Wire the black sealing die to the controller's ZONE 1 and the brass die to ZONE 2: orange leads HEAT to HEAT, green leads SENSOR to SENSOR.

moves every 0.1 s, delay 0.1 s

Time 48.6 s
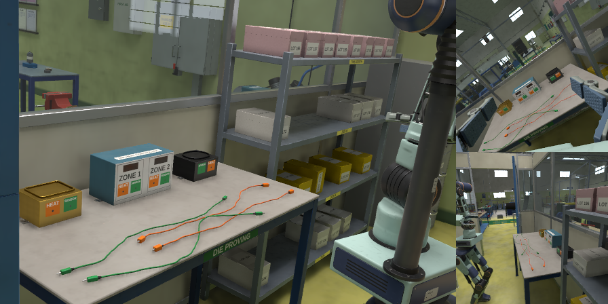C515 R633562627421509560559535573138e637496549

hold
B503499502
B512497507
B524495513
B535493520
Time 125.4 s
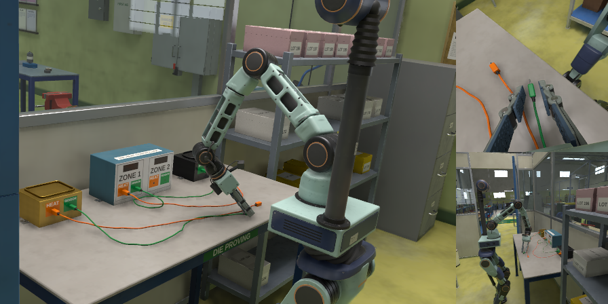C515 R534662673562574526539500408031e529532653

R500500500500501500469
hold
R500500500500500500500
hold
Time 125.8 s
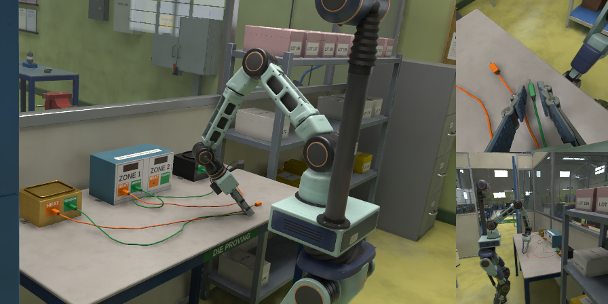C515 R534662673562574525538500407019e529532653

hold
hold
hold
hold
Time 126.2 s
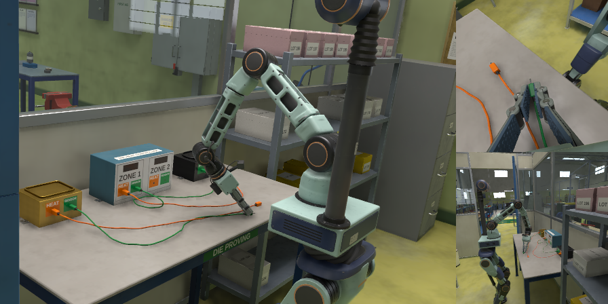C515 R534662673562574525538500408011e529532653

hold
hold
R498489501500496500500
R495478502500492500500
R490471504500487500500
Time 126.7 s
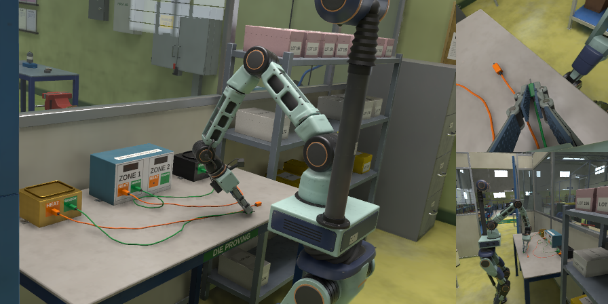C515 R533659673561574528542500409011e529530652

R486472505500483500500
R483480507500482500500
R481491507500482500500
R480498508500482499500
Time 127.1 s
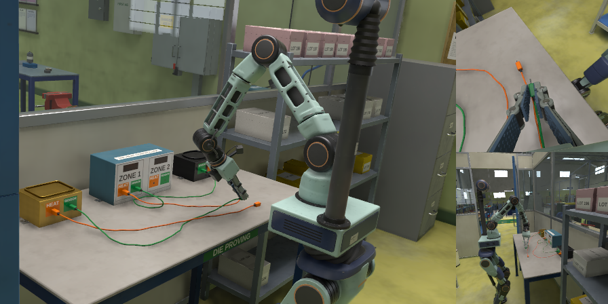C515 R527649676552575542563500422011e534521645

R479499508500481500500
R479500508500481501500
R480500508500481501500
R480500507500482500500e502499498
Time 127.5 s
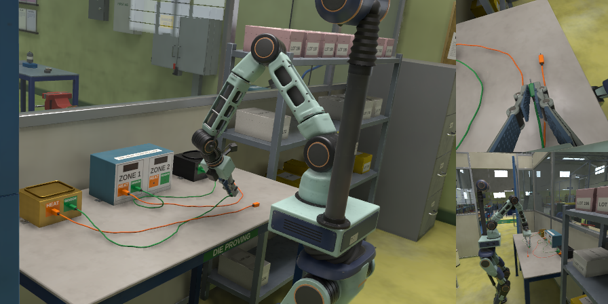C515 R518649680538575555583500444011e533520642

R480500507500482500500e502499499
R480500508500482500500e502497498
R480499508500481501500e503496498
R479499507500481501500e504497499
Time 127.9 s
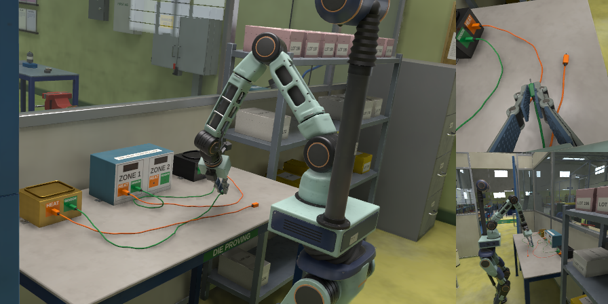C515 R509649683521575563595499469011e533519641

R480500507500482500500
R480500508500482500500
R479500508500481501500
R480500507500481501500
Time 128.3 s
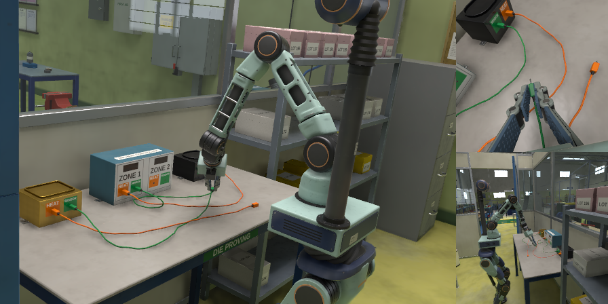C515 R500648687503575567600500496011e535518641

R480499507500481500500
R479499508500482500500
R480499508500482501500
R480499507500481501500
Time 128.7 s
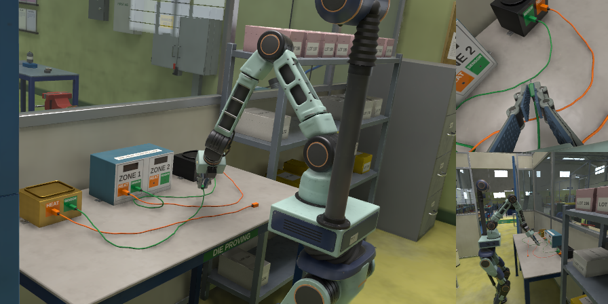C515 R491648691484575565597500525011e538517642

R480499507500482500500
R479500507500482500500
R480500507500481501500
R480500507500481501500
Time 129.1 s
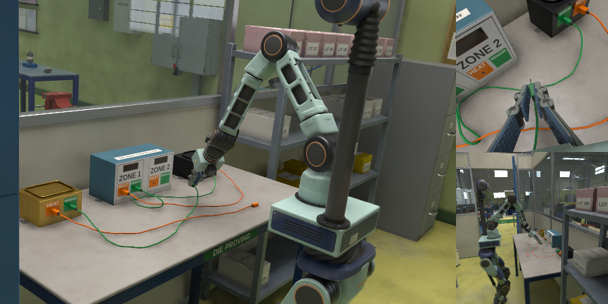C515 R482648694467575557586499551011e541517646

R479501508500482501500
R476504512500483500500
R475507514500484500500
R477508514500487501500
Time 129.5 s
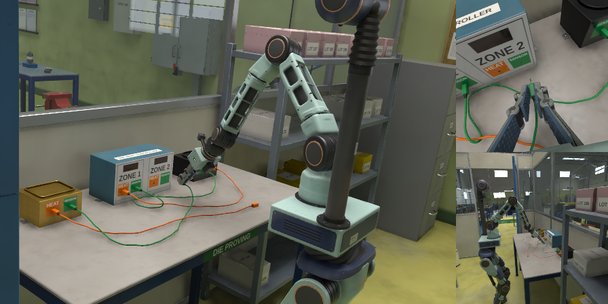C515 R472650699453575546569499572011e546520654

R481507513500491501500
R487504509
R492501506500499500500
R496500503
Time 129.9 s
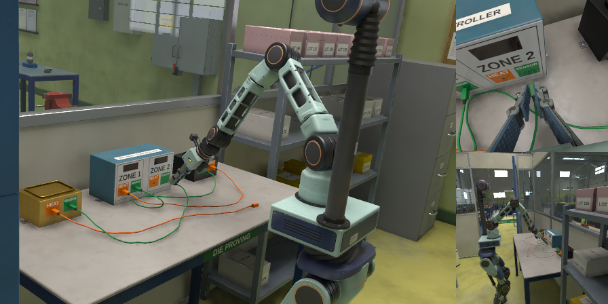C515 R465652704447575541561500579011e547526661

hold
hold
hold
R497500502500499501500
R495500504
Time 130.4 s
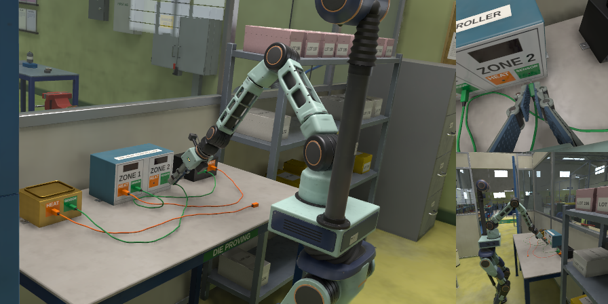C515 R464652705447575541561500579011e546526661

R495500505
R494499504
R493500504
R492500505
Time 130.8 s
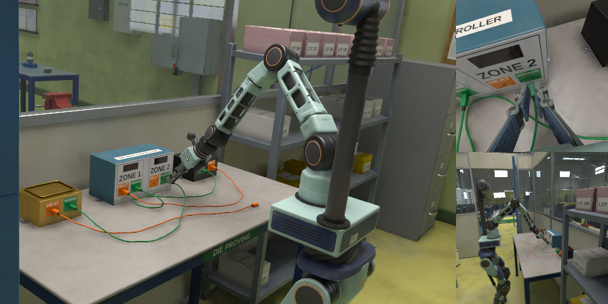C515 R462652707446574540560500580011e546528662

R490500507501500501500
R489499508502500502500
R489499507
R489499507
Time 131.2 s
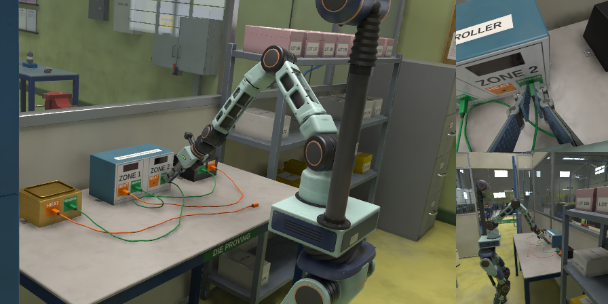C515 R459652709446574540560500580011e544529663

R488499509502500503500
R486499510
hold
R485499511
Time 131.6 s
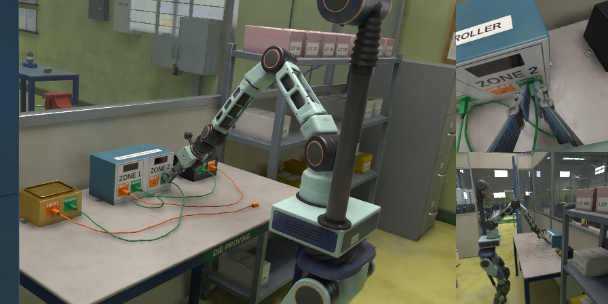C515 R459652709446574540560501580011e543530663

hold
R486499510
R490499507
R494499504502499502500
R498499501501499501500
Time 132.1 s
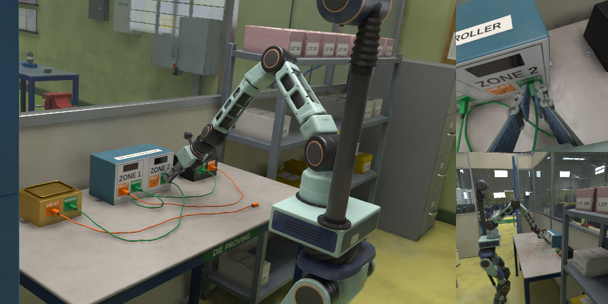C515 R459652709446574540560501580011e544529663

R501499498501500500500
R502499498
R502499498
hold
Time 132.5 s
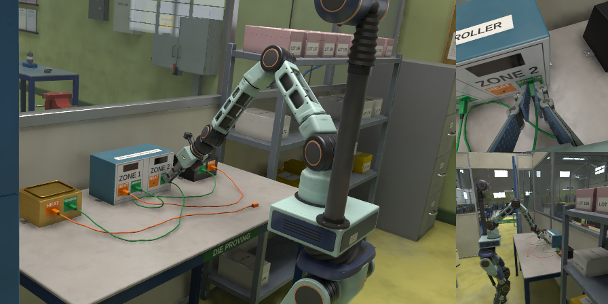C515 R459652709447574541560500580011e544529662

hold
R502499498499500500525
hold
hold
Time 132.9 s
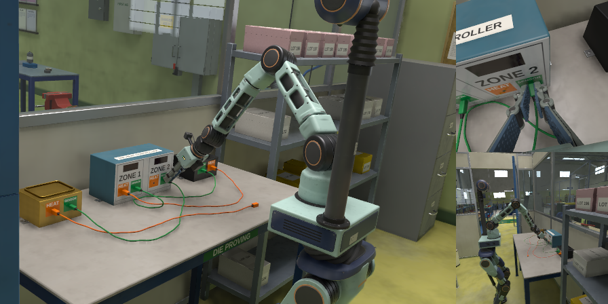C515 R459652708446574540560500580014e544529663

hold
hold
hold
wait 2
R507492495500503500524
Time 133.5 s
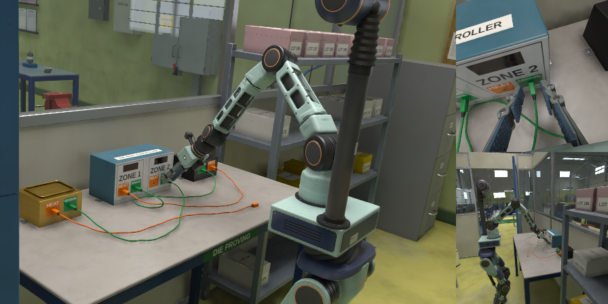C515 R460652708446574540560501580036e545529663

R515484490500508500500
R522479487501513500500e495473464
R528480487501517499500e493472458
R531487489500519499500e494479465
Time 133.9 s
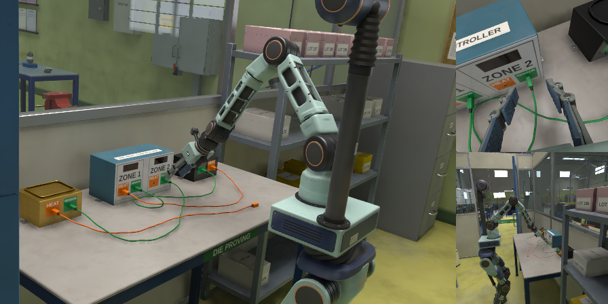C515 R467645703452574548571500571060e544521654

R532496493500519499500e493487474
R531501495500519499500
R530502495500519500500
R531502494500520500500
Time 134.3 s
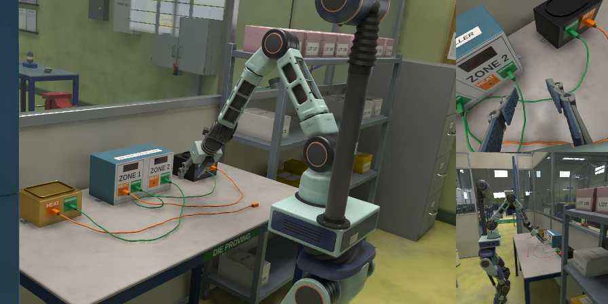C515 R480643700468574559588500548060e541515643

R530502495500519499500
R530502495500519499500
R530502494500519499500
R530502494500519499500
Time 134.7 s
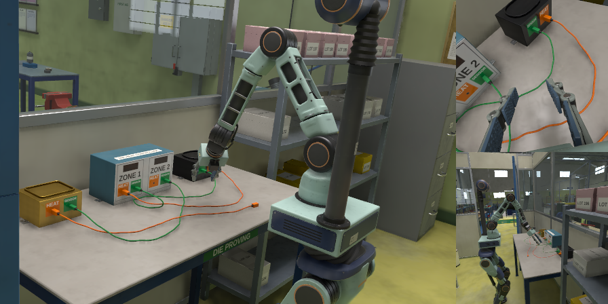C515 R494644696486574566598501520060e539513638

R530502495500519500500
R531502494500519500500
R530502494500519499500
R530502494500519499500
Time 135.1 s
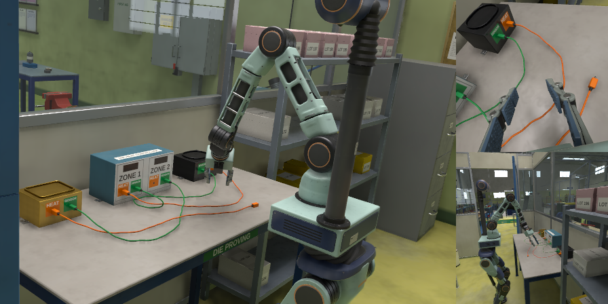C515 R507644693505574567600501492060e538513636

R529502495500519499500
R530501494500519500500
R530501494500518500500
R530501494500518499500
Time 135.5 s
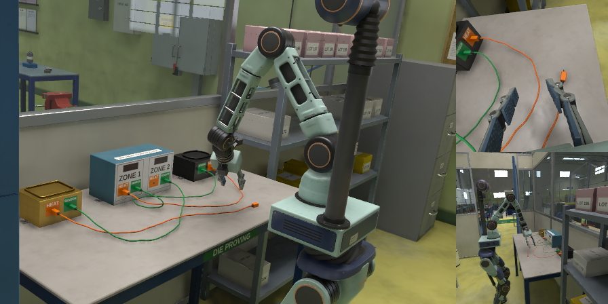C515 R520645690524574563593501464060e537513635

R530503495500519499500
R529506500500519500500
R528510506500517500500
R523512511500513499500
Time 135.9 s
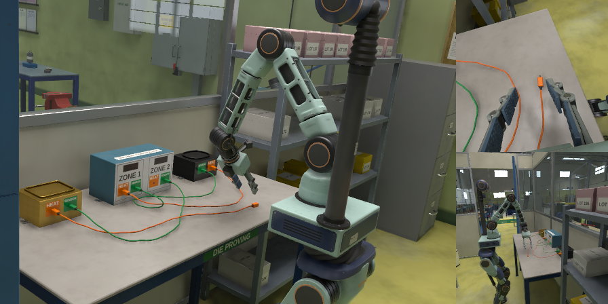C515 R533647689540574554579501439060e537514638

R515511512500510500500
R508507507
R503502503500501500500
hold
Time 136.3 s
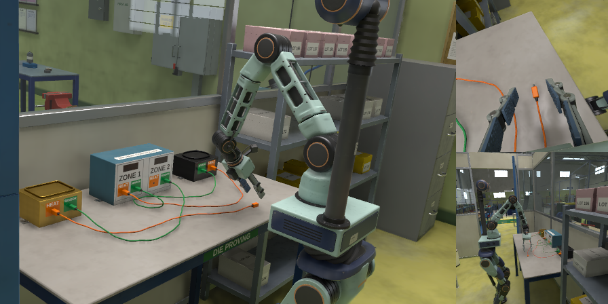C515 R539651692547574548571500430060e536518643

hold
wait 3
R499499500
hold
hold
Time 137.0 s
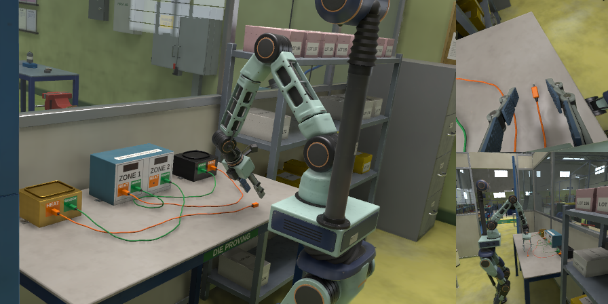C515 R539651692547574548572500430060e536518643

hold
R501508500500501500476
R502515501
R502520502500501500500
R503522502
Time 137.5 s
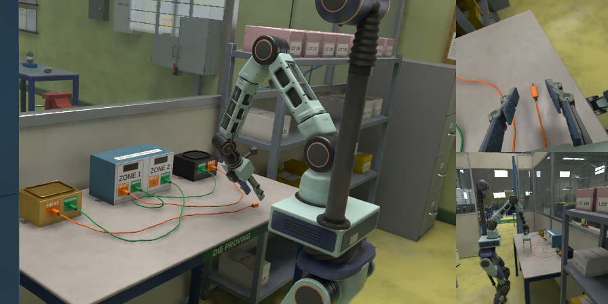C515 R540654693547574548571500430053e534521645

R503519503
R502514502
R501507501
hold
